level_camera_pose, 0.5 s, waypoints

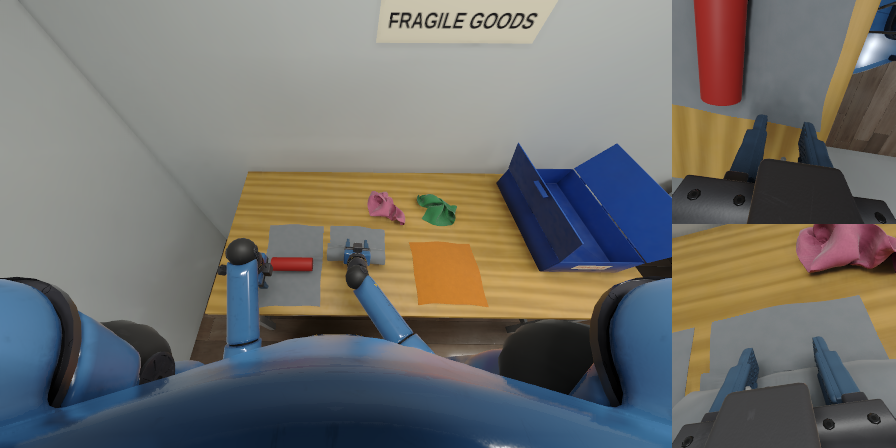R 84 815 417, 8 56 82, 100 -1 -9, 60. L -247 760 249, -1 100 0, -1 0 -100, 36. Base. Head 0 58. Camera 866, 0 85 53, 100 0 0
R521704354508556582600499491060 L438690312499600500499500400036 B500500500 E500500

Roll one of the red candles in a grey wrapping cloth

R522707359508557582600499491060
